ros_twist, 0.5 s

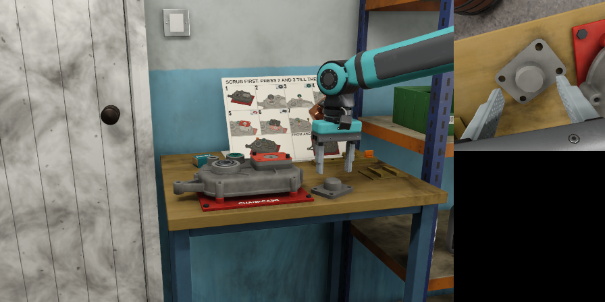R 580 54 64, 1 0 -100, 42 91 1, 66. Camera -39 819 360, 79 -56 -25, -58 -81 -2

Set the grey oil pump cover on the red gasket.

twist: {linear: {x: 0.000, y: 0.002, z: -0.044}, angular: {x: 0.00, y: 0.00, z: 0.00}}
gripper: {position: 0.066}
